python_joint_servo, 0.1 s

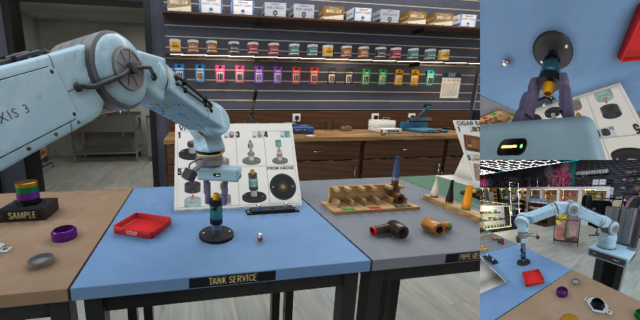R joints 24 64 -10 49 -13 81 -35, 677 -319 101, 0 0 -100, 34 94 0, 31. Torso joints 582. Camera -24 -281 348, 97 -16 -20, -16 -99 1
arm.servo_j([0.413, 1.115, -0.175, 0.848, -0.234, 1.411, -0.608])
arm.gripper.move(0.031)
torso.move(0.582)

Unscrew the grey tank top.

arm.servo_j([0.455, 1.081, -0.065, 0.912, -0.314, 1.357, -1.029])
arm.gripper.move(0.026)
